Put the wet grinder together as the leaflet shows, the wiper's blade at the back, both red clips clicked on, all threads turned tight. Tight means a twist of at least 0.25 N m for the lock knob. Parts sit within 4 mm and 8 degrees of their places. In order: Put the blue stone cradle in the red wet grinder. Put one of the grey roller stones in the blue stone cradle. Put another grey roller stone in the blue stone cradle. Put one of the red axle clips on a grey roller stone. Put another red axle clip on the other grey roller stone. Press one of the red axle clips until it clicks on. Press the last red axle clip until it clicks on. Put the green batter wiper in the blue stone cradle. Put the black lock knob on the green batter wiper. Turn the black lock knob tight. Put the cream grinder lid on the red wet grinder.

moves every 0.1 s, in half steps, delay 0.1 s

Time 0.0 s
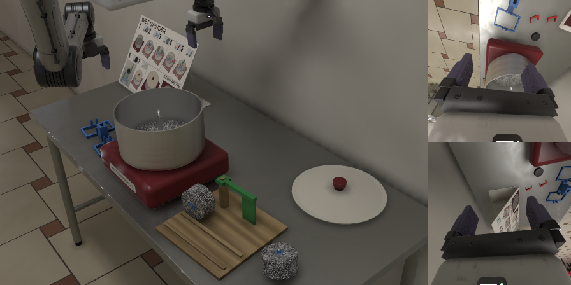C533 R487664658500600500420500440094e557600619 L399668615500600500580500560094e404625534

hold
R495500497 L498494498
R488500492 L495484497
R472500480 L491466493
R458500469 L486444490
R440498457 L477424484
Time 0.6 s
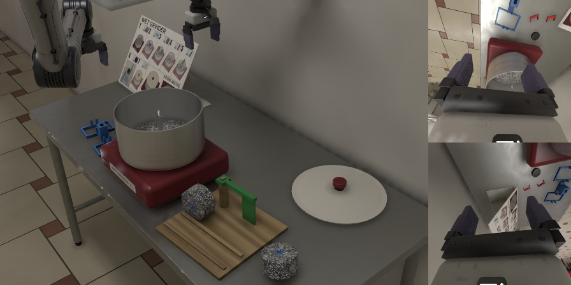C533 R485664656500600500420500440094e556602618 L398664615500600500580500560094e403625533

R428498447 L468410477
R428498447 L454414467
R440500455 L442430459e423492479
R456500467 L438452456e372480465
R467500475 L433470453e377478456
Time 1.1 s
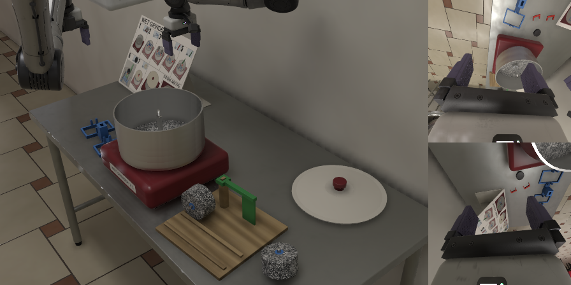C533 R468664643500600500420500440094e545610616 L388643607500600501580500560094e394625530

R480498487 L442486457e414482458
R495500495 L464498470e448488468
R500500498 L479500483e466490481
L488500492
hold
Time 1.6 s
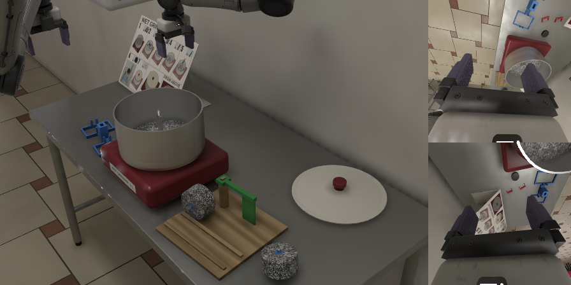C533 R464664640500600500420500440094e542612615 L377640598500600500580500560094e374620521

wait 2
B500500499
B498500492
B496500482
B493500471
B491500461
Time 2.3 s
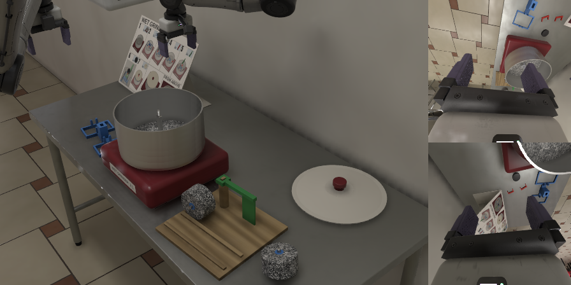C533 R467664639500600500419500442094e544612613 L378640600500600500581500558094e373620522

B489499451
B487499442
B484498435
B482497428
B481496424
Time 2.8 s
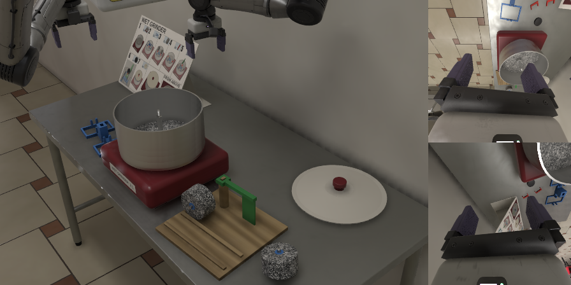C533 R492664633500600500410500457094e563612592 L397640610500600500590500543094e378620535

B481495419
L500500500 B481494417
B481493416
B481491417
B482490419
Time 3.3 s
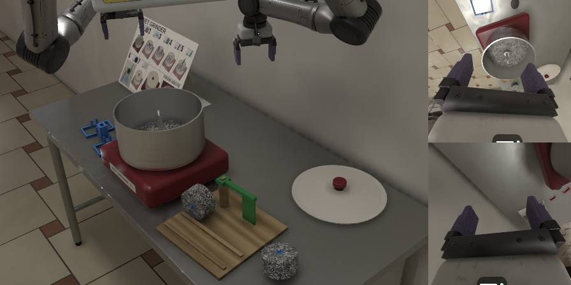C533 R529664613500600500401500485094e586612554 L433640619500600500599500515094e393620552

B484490422
B486490427
B488490433
B489490441
B491492449
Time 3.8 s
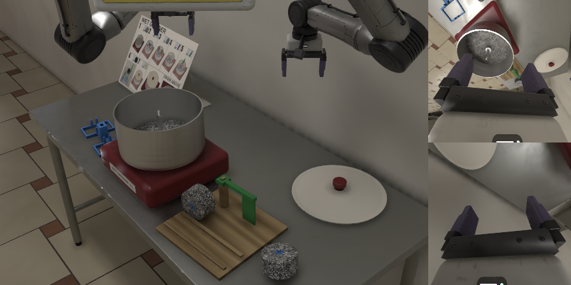C533 R561664588500600500401500512094e599612515 L469640619500600500599500488094e413620566

B494493458
B496495469
B497497480
B498498490
hold
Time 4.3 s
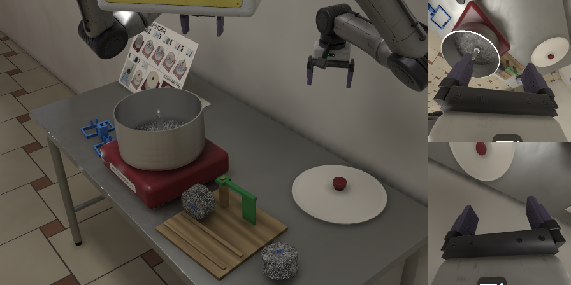C533 R574663573500600500403500526094e602612495 L488640616500600500597500474094e425620571

hold
hold
hold
hold
R500502500 L500502500
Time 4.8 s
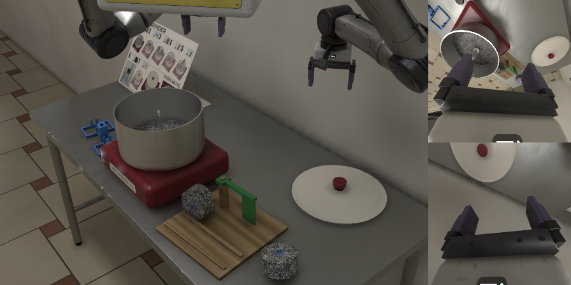C533 R575664572500600500404500526094e603612495 L489640616500600500596500473094e425620571

R500510500e500510500 L500510500e500510500
R500522500e500524500 L500522500e500524500
R500536500e500538500 L500536500e500538500
R500546500e500544500 L500546500e500544498
R500556500e498546498 L500556500e497546496
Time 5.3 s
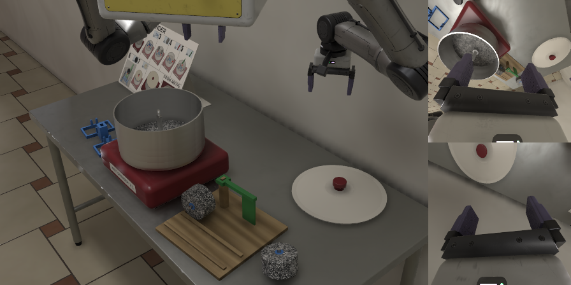C533 R575669572500600500404500527094e602617495 L489646616500600500596500473094e425624571

R500552500e498544498 L500552500e498544498
R498546498e500544500 L500546500e500542500
R500542500e500542500 L500540500e500544500
R502542500e500544500 L500542500e500544500
R500542500e500544500 L500542500e500544500
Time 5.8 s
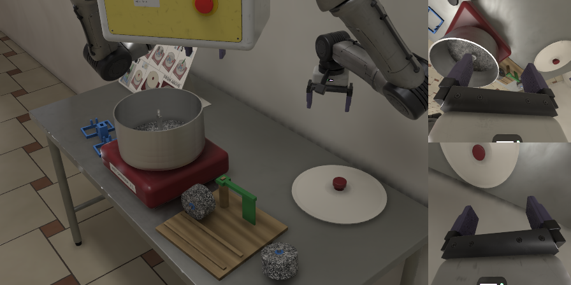C533 R575682571500600500404500526094e602628495 L489658616500600500596500473094e425636571

R500542500e500544500 L500542500e500544500
R500544500e500544500 L500544500e500544500
R500544500e500544500 L500544500e500544500
R500542500e500544500 L500542500e500544500
R500542500e500544500 L500542500e500544500
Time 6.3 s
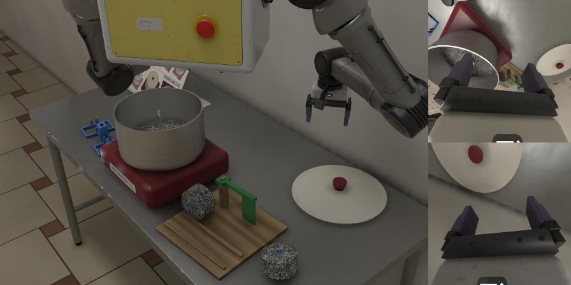C533 R575694571500600500404500527094e602640495 L489670616500600500596500473094e425647571

R500540500e502542500 L500540500e500544502
R500532500e504540501 L500534500e501542504
R500520500e504528501 L500520500e501530504
hold
hold
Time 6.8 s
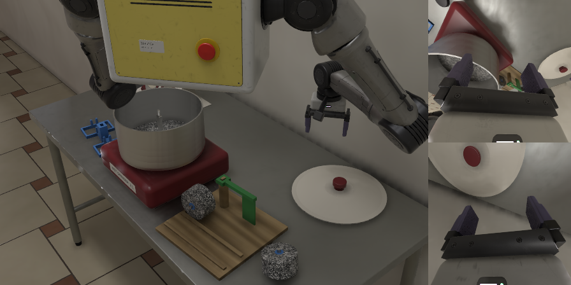C533 R575701571500600500404500526094e603650495 L489678616500600500596500473094e425658571

hold
hold
hold
L493504505500502500466
L482510513500504500500e474490515
L464518524500508500500e446476529
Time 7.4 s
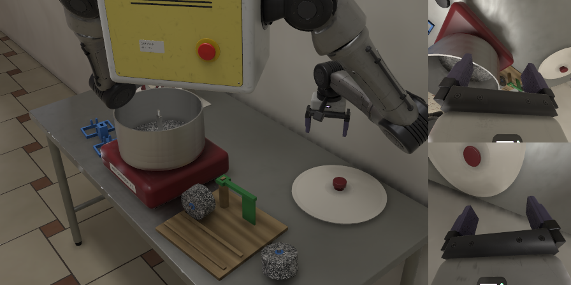C533 R575701571500600500404500526094e603650495 L488678616500600500596500473094e425658571

L447524535500514500500e429466536
L431530548500518500500e425466527
L420536554500520500500
L413540559500522500500
R500500500 L410540558500522500500
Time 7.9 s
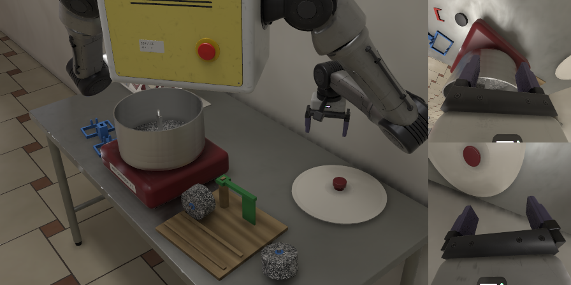C533 R575701571500600500404500527094e603650495 L472686627500600500591500459065e409651578

L410540556500524500500
L407542552500524500500
L404544543500524500500
L400544533502524500500e455486487
L397542524502524500500e454488481
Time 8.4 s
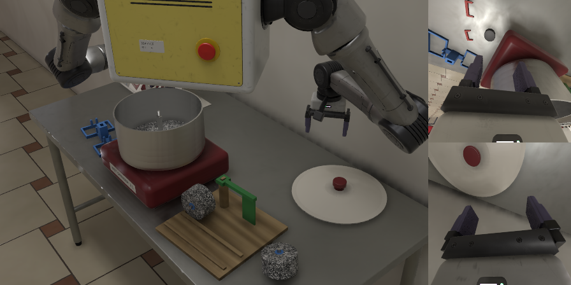C533 R575701571500600500404500527094e603650495 L447697640500600500580500440060e395645579

L395542514500522500500
L393542504500522500500
L394540498500524500500
L395542491500524500500
L395542491500522500500
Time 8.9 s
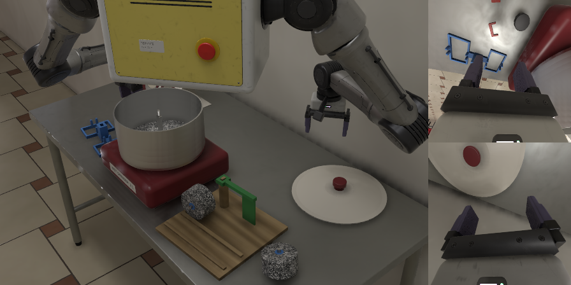C533 R575701571500600500404500526094e603650495 L420707642500600500566500425060e383641573

L395542489500522500500
L399540491502522500500
L420544493502516502500
L446546495500510502500
L477540498500506500500
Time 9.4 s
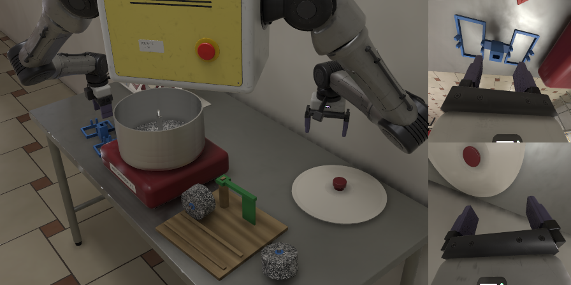C533 R575701571500600500404500526094e603650495 L397717639500600500552500415060e374637569

L494530499
hold
L500506500
hold
L500500500
L500500500
L498510500
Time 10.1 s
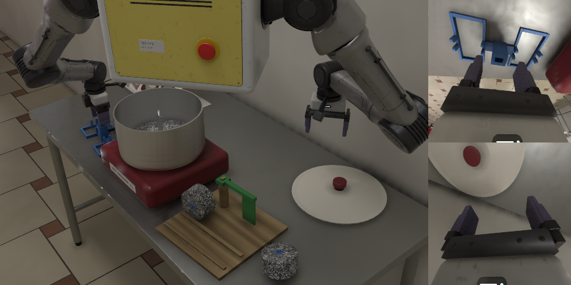C533 R575701571500600500404500526094e603650495 L394724639500600500550500414060e377639569

L498522500
L500538500
L500548498
L500544500
L500530500
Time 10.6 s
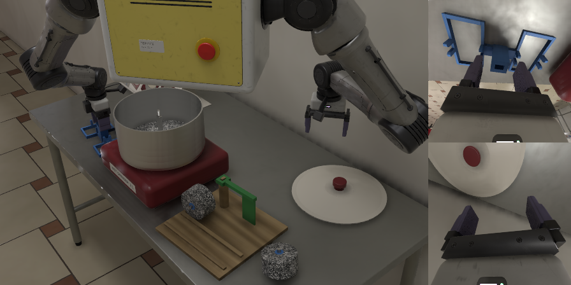C533 R575701571500600500404500527094e603650495 L393731639500600500550500414060e382642570

L500514500
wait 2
L500500500500500500460
L500500500500500500460
L500500500500500500460
hold
